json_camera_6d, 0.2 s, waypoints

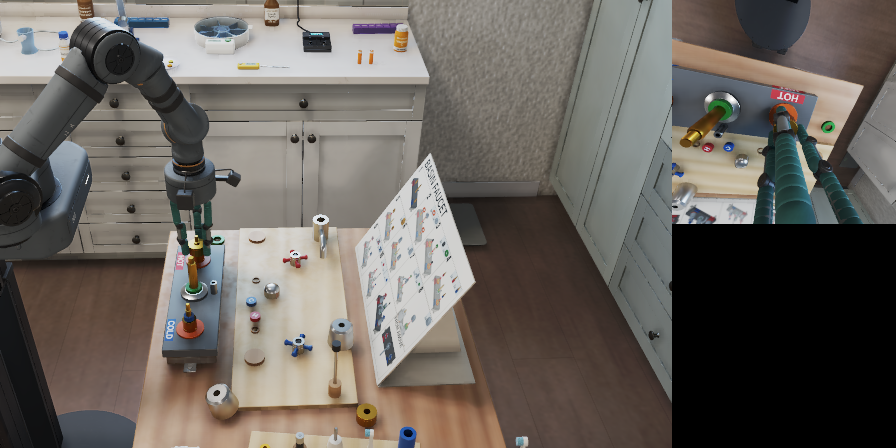R -300 46 1582, -4 80 60, -86 -33 39, 37. Base. Camera 1093, 4 -80 -60
{"arm": {"position": [-0.300, 0.046, 1.582], "rotation": [-0.510, 0.504, -0.697, -0.859, -0.333, 0.389], "gripper": 0.037}, "base": [0.000, 0.000, 0.000]}

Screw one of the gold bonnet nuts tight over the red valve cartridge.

{"arm": {"position": [-0.300, 0.047, 1.583], "rotation": [-0.474, 0.517, -0.713, -0.880, -0.311, 0.359], "gripper": 0.051}, "base": [0.000, 0.000, 0.000]}
